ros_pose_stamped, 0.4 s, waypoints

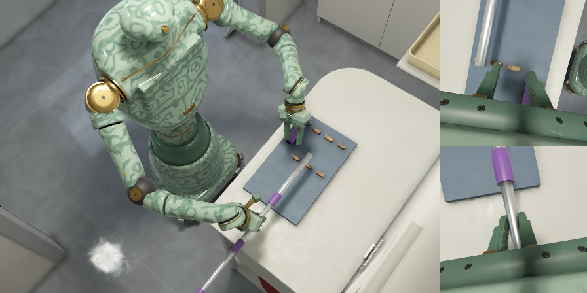R 611 -143 933, 17 47 -86, 98 5 22, 18. L 520 150 963, 31 -41 -86, -95 -5 -32, 44. Base. Camera 947 -492 2503, -35 26 -90, 74 67 -9
right_pose: {position: {x: 0.6106, y: -0.1432, z: 0.9332}, orientation: {x: -0.646, y: -0.717, z: -0.241, w: 0.100}}
right_gripper: {position: 0.0175}
left_pose: {position: {x: 0.5197, y: 0.1495, z: 0.9627}, orientation: {x: 0.674, y: -0.689, z: 0.264, w: 0.031}}
left_gripper: {position: 0.0437}
base: {forward: 0.0000, left: 0.0000, turn_left: 0.000}

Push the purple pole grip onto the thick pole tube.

right_pose: {position: {x: 0.6115, y: -0.1509, z: 0.9338}, orientation: {x: -0.647, y: -0.717, z: -0.239, w: 0.098}}
right_gripper: {position: 0.0000}
left_pose: {position: {x: 0.4745, y: 0.2105, z: 0.9458}, orientation: {x: 0.686, y: -0.684, z: 0.239, w: 0.067}}
base: {forward: 0.0001, left: 0.0000, turn_left: 0.000}
